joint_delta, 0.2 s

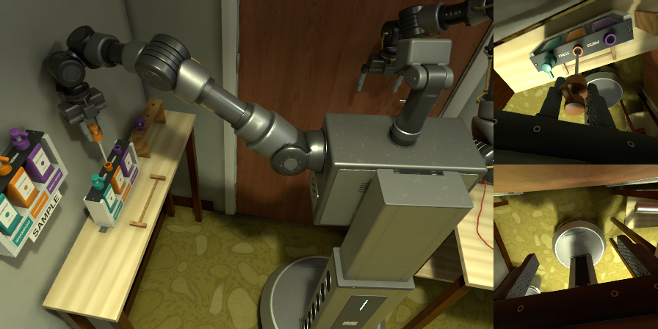R joints 149 1 -136 110 -30 42 -162, 452 -69 290, 0 0 -100, 0 -100 0, 110. L joints -12 129 -53 57 -69 68 96, 164 805 311, -10 -11 -99, 73 -68 0, 31. Torso joints 686. Base. Camera -594 379 1107, 64 -1 -77, 2 -100 3

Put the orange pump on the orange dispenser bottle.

R500500500500500500500500 L522480519511496461514470 B500500500
